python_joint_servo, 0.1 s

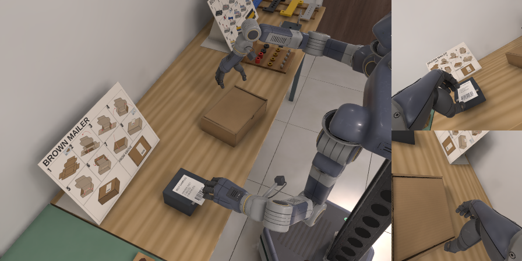R joints 19 77 -65 68 68 -85 -1, 578 -69 144, -19 -18 -97, 70 67 -26, 80, tips 15 -1 125, 21 94 125, 4 94 126, -12 95 121, -26 92 108. L joints 83 12 -4 119 69 -99 -38, 333 424 150, 49 -15 -86, -87 -9 -48, 35, tips 15 -22 124, 21 -72 125, 4 -72 125, -12 -72 122, -27 -74 109. Torso joints 513. Base. Camera 46 921 1063, 40 -54 -74, -81 -58 -2
right.servo_j([0.339, 1.339, -1.127, 1.193, 1.180, -1.492, -0.021])
right.gripper.move(0.080)
right.move_thumb(0.015, -0.001, 0.125)
right.move_index(0.021, 0.094, 0.125)
right.move_middle(0.004, 0.094, 0.126)
right.move_ring(-0.012, 0.095, 0.121)
right.move_little(-0.026, 0.092, 0.108)
left.servo_j([1.446, 0.212, -0.078, 2.084, 1.200, -1.733, -0.656])
left.gripper.move(0.035)
left.move_thumb(0.015, -0.022, 0.124)
left.move_index(0.021, -0.072, 0.125)
left.move_middle(0.004, -0.072, 0.125)
left.move_ring(-0.012, -0.072, 0.122)
left.move_little(-0.027, -0.074, 0.109)
torso.move(0.513)
base.move(0.000, 0.000, 0.000)

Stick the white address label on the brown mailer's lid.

right.servo_j([0.339, 1.339, -1.126, 1.193, 1.179, -1.492, -0.021])
right.move_index(0.021, 0.095, 0.126)
right.move_little(-0.027, 0.096, 0.106)
left.servo_j([1.440, 0.078, -0.060, 2.006, 1.273, -1.611, -0.872])
left.gripper.move(0.026)
left.move_thumb(0.016, -0.027, 0.124)
left.move_index(0.021, -0.069, 0.125)
left.move_middle(0.004, -0.069, 0.125)
left.move_ring(-0.012, -0.069, 0.122)
left.move_little(-0.027, -0.071, 0.109)
